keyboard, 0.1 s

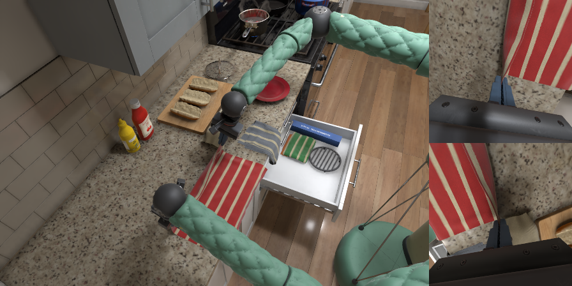R -40 843 712, -25 97 3, -84 -23 49, 2. L -209 845 384, -19 97 15, 85 24 -47, 2. Base. Camera 1366, -6 76 64, 100 8 0

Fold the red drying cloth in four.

R> d9 s5 i1 j1 x2 L> d10 s5 i1 j1 x2
